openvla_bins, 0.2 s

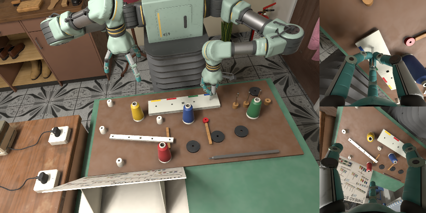R -122 -150 853, 12 63 77, 99 -12 -5, 142, tips 0 -82 147, 71 41 147, -71 41 147. L 243 -70 1061, 12 64 76, 6 76 -64, 1, tips 0 8 145, 8 -4 146, -8 -4 146. Base. Camera 878, -12 -64 -76

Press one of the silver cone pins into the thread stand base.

128 128 128 128 128 128 255 128 128 128 128 128 128 128 128 128 128 128 128 128 128 128 21 128 128 128 128 128 128 128 128 128 128 128 128
